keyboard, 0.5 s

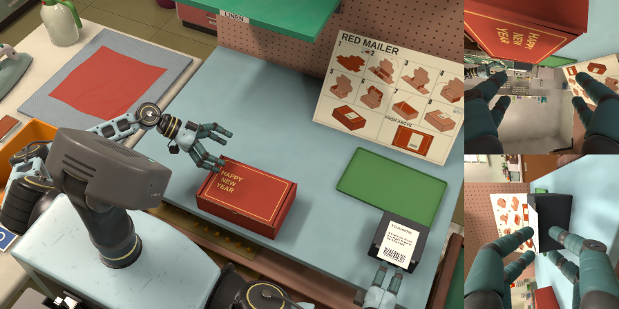R 345 1114 481, 46 24 85, -12 97 -21, 18, tips 19 -17 131, 19 17 131, -19 17 131, -19 -17 131. L -63 1039 809, 86 46 -19, 18 7 98, 86, tips 19 51 131, 19 -51 132, -19 -52 131, -19 52 131. Base. Camera 2011, -3 79 61, 100 3 0

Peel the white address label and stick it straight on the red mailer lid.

R> d13 f2 w24 z5 L> d17 r3 s2 i5 e1 j8 x38 thumb 0 -7 0 index 0 11 0 middle 0 12 0 ring 0 -12 0
